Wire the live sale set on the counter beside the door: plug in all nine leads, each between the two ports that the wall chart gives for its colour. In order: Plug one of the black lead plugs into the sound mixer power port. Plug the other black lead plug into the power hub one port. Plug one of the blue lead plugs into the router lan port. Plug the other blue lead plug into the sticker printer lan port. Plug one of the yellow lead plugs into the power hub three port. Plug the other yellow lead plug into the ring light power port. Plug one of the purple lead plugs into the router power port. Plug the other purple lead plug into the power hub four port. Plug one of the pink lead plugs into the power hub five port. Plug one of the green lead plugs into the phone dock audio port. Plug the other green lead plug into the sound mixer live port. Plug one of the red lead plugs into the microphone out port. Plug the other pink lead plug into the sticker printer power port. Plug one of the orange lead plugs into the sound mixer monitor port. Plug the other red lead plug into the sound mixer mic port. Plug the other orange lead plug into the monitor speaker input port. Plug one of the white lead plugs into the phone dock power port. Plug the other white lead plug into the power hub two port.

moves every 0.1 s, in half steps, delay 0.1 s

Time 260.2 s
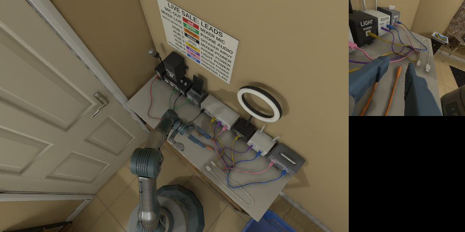C567 R504784317573540445441496419040e445697281

hold
hold
R501498497500500500500
R503500497500500500477
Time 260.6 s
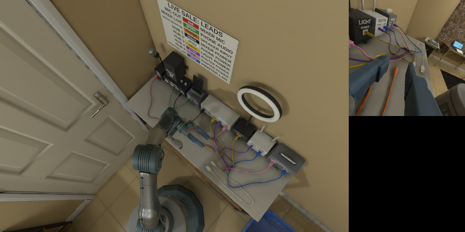C567 R503783317572534440439490421040e445700284

R519508493501498497500
R534514488502496495500
R543520484504496492500
R539520485503496492500
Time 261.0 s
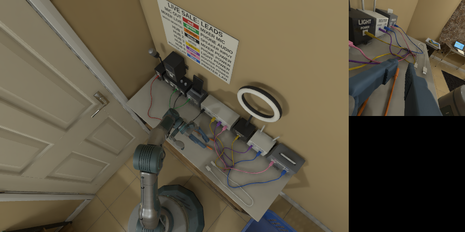C567 R507785316573533441440491421017e446701285

R528522489503496497500
R514524492502498499500
R506522493
R503520497
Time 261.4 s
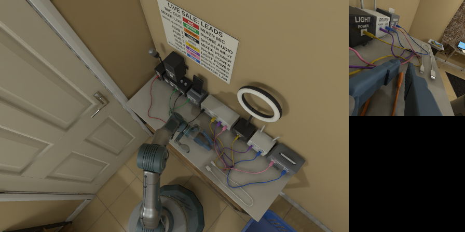C567 R513790314576532443441494419017e449702286

R501516497
R499514498500500500483
R499508498
hold
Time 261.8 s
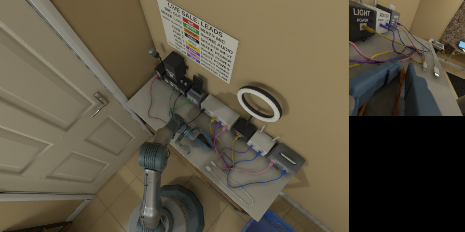C567 R513794314576531443441495419017e450704288

hold
hold
hold
hold
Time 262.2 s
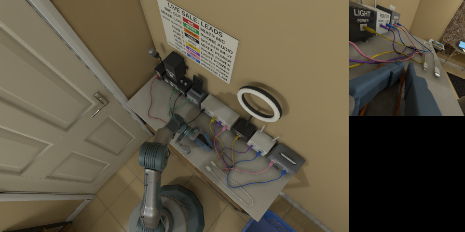C567 R513794314576531443441495419007e450705288

hold
R493494499
R486478504
R481454515509496500500
R474434525514492498500
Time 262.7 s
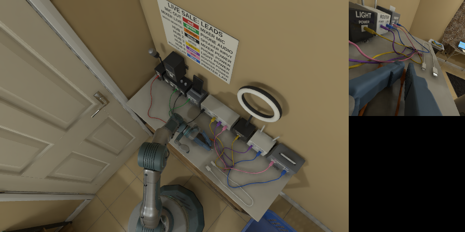C567 R512791315576532443442495419007e449704287

R465414538519480497500
R458402551520468498500
R450400562519460497500
R445406572519456496500
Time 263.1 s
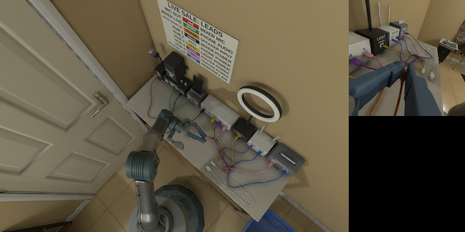C567 R504774324585537462456507410007e442693276

R439418581515452497500
R433426587513450498500
R429436593510450496500
R426446597507450496500
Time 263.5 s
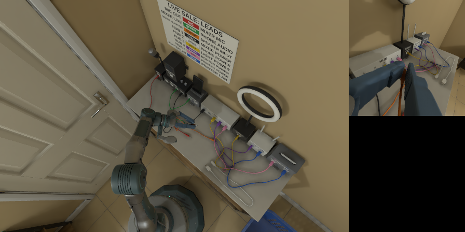C567 R490757341593538496489518402007e433684264

R423460601504450494500
R420470604501450493500
R419484607497450492500
R418498606494452491500
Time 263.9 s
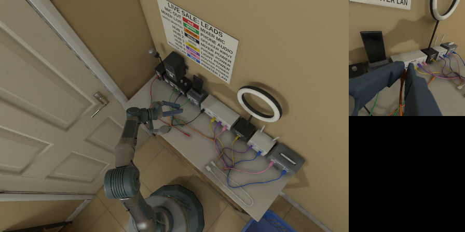C567 R473749363590533529524518405007e428683261

R421516605490456489500
R426534603490458488500
R432550602487462489500
R442564597486464488500
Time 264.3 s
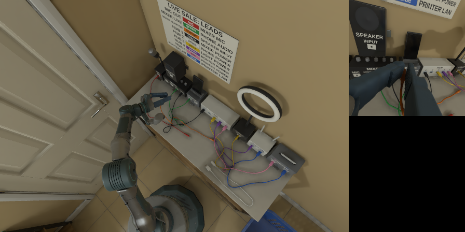C567 R457753385580530552552509415007e423687268

R459578593485468489500
R475590588485472490500
R495594578487480491500
R510594568488486492500
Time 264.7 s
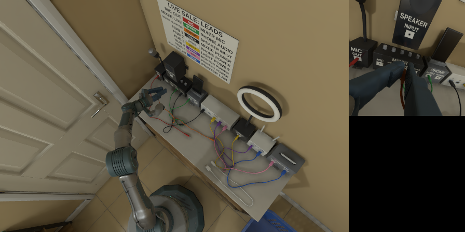C567 R448770404570530564569495427007e420698282

R517578551
R516558534497498499500
R510530515
hold
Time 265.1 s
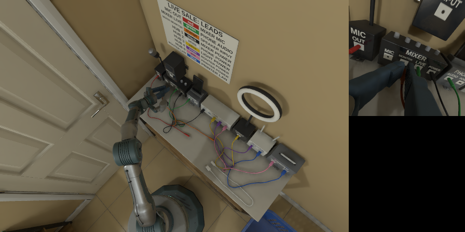C567 R450784414569531566571490431007e420710293

hold
hold
hold
hold
hold
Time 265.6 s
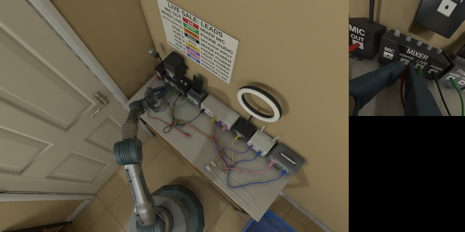C567 R451785415569531566571490431007e420711294

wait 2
R506494508
R512494516
R512496516500498500500
R509496509
R506496504
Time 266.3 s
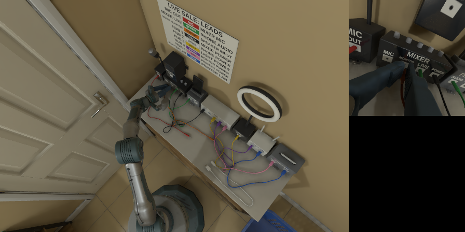C567 R452785417568531566571490431007e421713296

R508496503
R508496503506500493500
R506494504511500490500
R505494502509502491500
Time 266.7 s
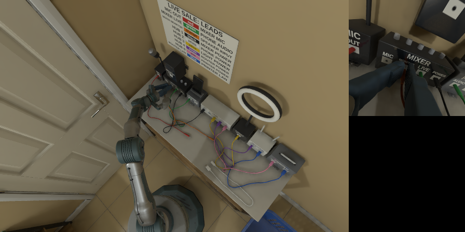C567 R453785419568530567572489431007e422714297

hold
hold
hold
R508494505
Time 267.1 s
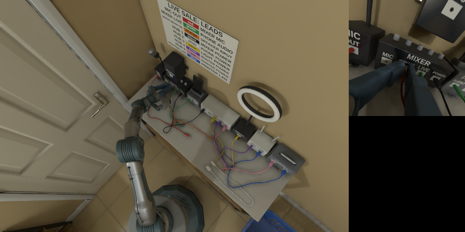C567 R454785419570525567571489430007e421715298

R512494508
hold
R505494502502500499510
R507494502502500499509
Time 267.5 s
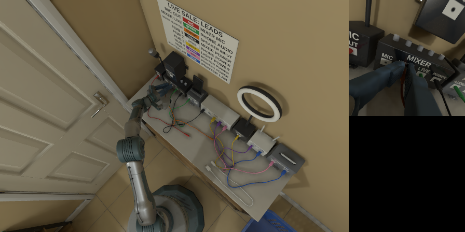C567 R454785420570525567571489430007e421716298

hold
hold
hold
hold
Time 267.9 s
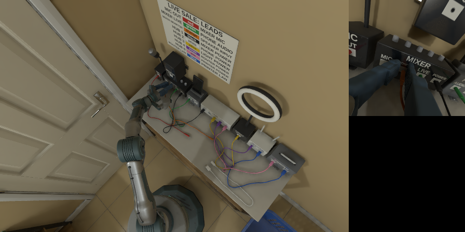C567 R455784420570525567571489430016e422716298

R500502494508496493500
R495508491512492487500
R494508494510494491500
R495498497505498497484
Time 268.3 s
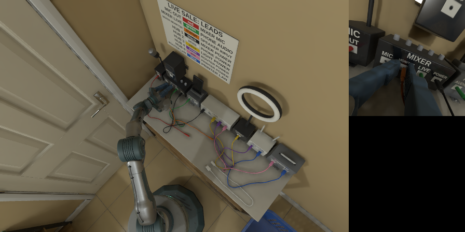C567 R454786419569517571573489432016e421717299

hold
hold
hold
hold
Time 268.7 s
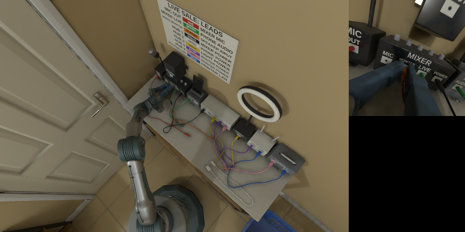C567 R454786419569516571573489432008e421717299

R503496504
R507496507
R512496512
R514496514
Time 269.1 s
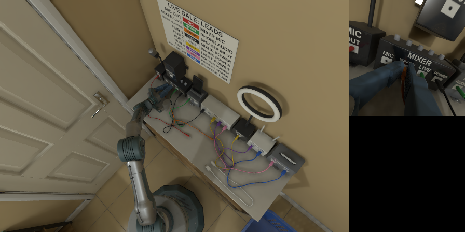C567 R454786420569516571572489432008e421718299

R512496514
hold
hold
R503496504
R500496498
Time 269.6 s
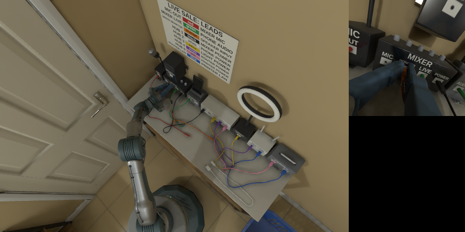C567 R455786420569516571572489432008e422719300

hold
R500496498
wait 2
R502496498500498500510
R502494498500498500508
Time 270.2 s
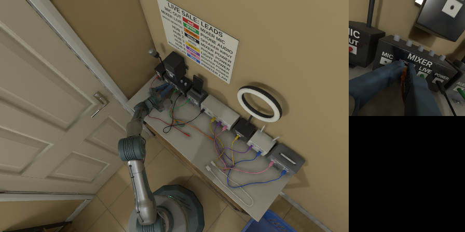C567 R455786420569516571572489432008e422718300

R499486494
R494474489
R488462483
R489454479502504500500
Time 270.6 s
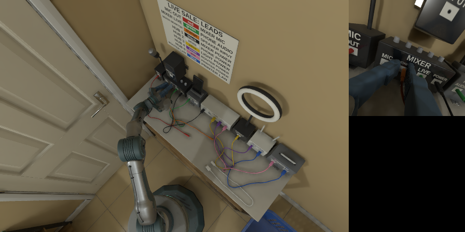C567 R454784420568516571573489433016e421716298

R499448466506514503500
R511448446513528508500
R523450415517544510500
R529458387514554511540
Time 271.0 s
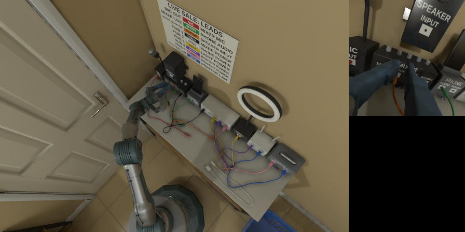C567 R454774413574514565566494426016e420710294

R531466371509558510540
R532472364504560509540
R534480360501560511540
R530484359499562510522
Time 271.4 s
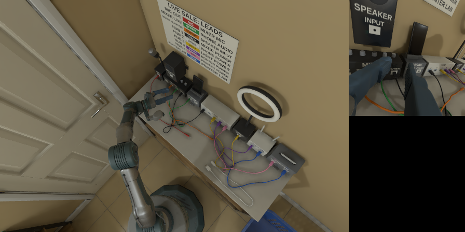C567 R460767388592517534534505406048e418705288

R530488357496566510500
R528494358491570513500
R526498361488574514500
R521504373486576515500
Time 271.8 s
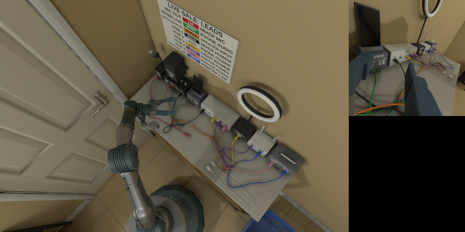C567 R466765360596525491490503401070e420701285

R513512402486568513500
R506516431489556513500
R503512462492534508500
R502504483
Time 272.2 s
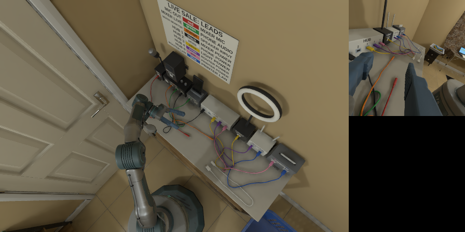C567 R469768339579531447447491416070e427704289

hold
hold
hold
hold
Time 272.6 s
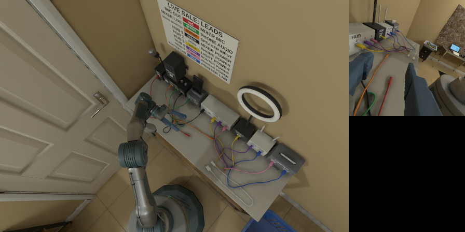C567 R469768337575531442442489419070e428705290

R503498497
hold
R503498497
hold
hold
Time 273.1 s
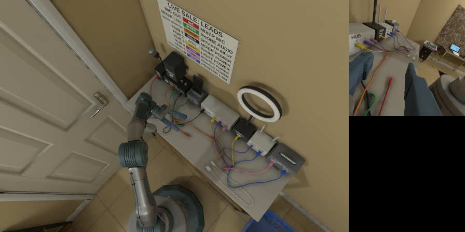C567 R470769337575531442442489419070e428705291

R512510492504492499470
R524526489508482498500
R529548486504476499500
R527566486498476501500
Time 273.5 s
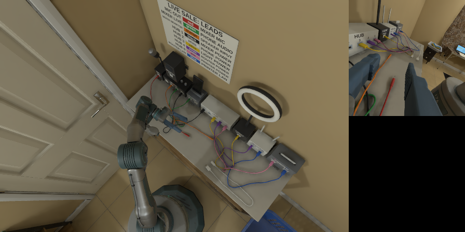C567 R473773336580532449449492415046e428703289

R522566490496480501500
R515550493498486502500
R507526495500492502500
hold
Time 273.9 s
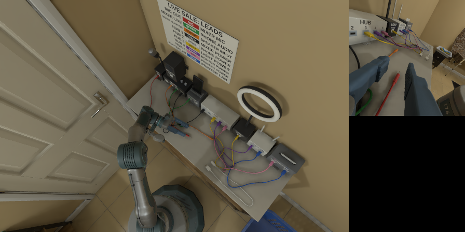C567 R477785335586531459460490409040e428704289

R500498498
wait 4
R500496498
hold
hold
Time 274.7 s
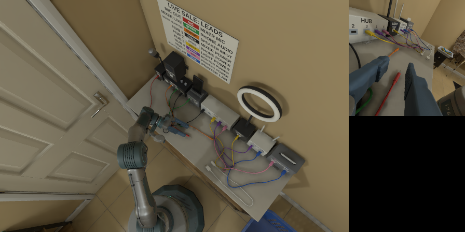C567 R477785335586531460461490409040e428704289

hold
R512516497506500498480
R520534496510500497500
R520538496508500497500
R511530494
